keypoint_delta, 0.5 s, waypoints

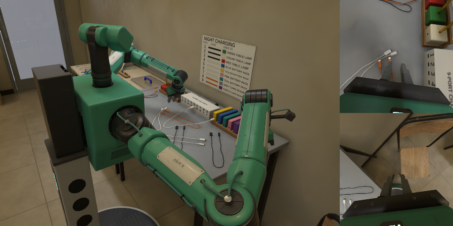R 323 507 690, 25 97 0, -2 0 -100, 25. L 14 636 1445, -23 87 44, 88 0 47, 25. Base. Camera 723, 0 45 89, 100 -1 0

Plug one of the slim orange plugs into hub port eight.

R500500500 L491520512461500489477499467 B500500500
